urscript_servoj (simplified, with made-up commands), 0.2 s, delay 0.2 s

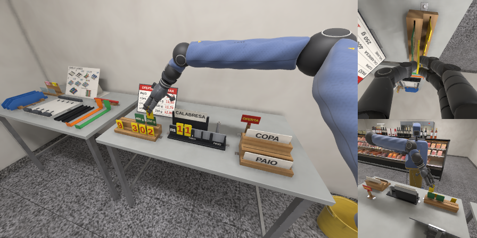R joints 111 20 -101 94 -48 14 9, 840 193 1050, 19 55 -82, -96 27 -4, 0, tips 0 -10 177, 15 11 178, -15 11 178. Torso joints 575. Base. Head 2 32. Camera 147 0 1413, 85 3 -53, 4 -100 0
servoj([1.9327, 0.3408, -1.7628, 1.6444, -0.8438, 0.2389, 0.1632])
rq_move(255)
set_thumb([0.000, -0.010, 0.177])
set_index([0.015, 0.011, 0.178])
set_middle([-0.015, 0.011, 0.178])
set_torso([0.575])
set_base([0.000, 0.000, 0.0000])
set_head([0.0365, 0.5547])

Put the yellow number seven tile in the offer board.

servoj([1.9590, 0.5003, -1.7804, 1.7902, -0.8501, 0.2434, 0.1347])
set_thumb([0.000, 0.001, 0.171])
set_index([0.015, 0.002, 0.174])
set_middle([-0.015, 0.003, 0.174])
set_base([0.000, 0.000, 0.0001])
